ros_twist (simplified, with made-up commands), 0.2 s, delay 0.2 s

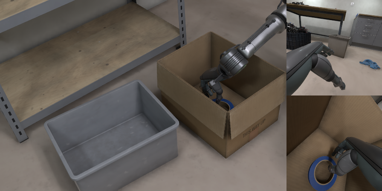R 242 -667 60, -4 9 -99, -1 -100 -9, 37, tips 18 28 148, 25 82 149, 5 83 149, -15 83 145, -33 85 130. L 374 472 269, 55 -55 -63, -83 -46 -32, 114, tips 18 13 147, 25 -124 148, 5 -124 149, -15 -125 145, -33 -123 122. Camera 1007 123 1111, -36 -64 -68, -80 59 -12

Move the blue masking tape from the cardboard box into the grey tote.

right_twist: {linear: {x: 0.001, y: 0.002, z: -0.023}, angular: {x: 0.00, y: 0.00, z: 0.00}}
right_gripper: {position: 0.023}
right_thumb: {thumb_x: 0.000, thumb_y: 0.012, thumb_z: 0.000}
right_index: {index_x: 0.000, index_y: -0.017, index_z: 0.000}
right_middle: {middle_x: 0.000, middle_y: -0.017, middle_z: 0.000}
right_ring: {ring_x: 0.000, ring_y: -0.017, ring_z: 0.000}
right_little: {little_x: 0.000, little_y: -0.017, little_z: 0.000}
left_twist: {linear: {x: 0.000, y: 0.000, z: 0.000}, angular: {x: 0.00, y: 0.00, z: 0.00}}
left_gripper: {position: 0.114}
left_thumb: {thumb_x: 0.000, thumb_y: 0.000, thumb_z: 0.000}
left_index: {index_x: 0.000, index_y: 0.000, index_z: 0.000}
left_middle: {middle_x: 0.000, middle_y: 0.000, middle_z: 0.000}
left_ring: {ring_x: 0.000, ring_y: 0.000, ring_z: 0.000}
left_little: {little_x: 0.000, little_y: 0.000, little_z: 0.000}
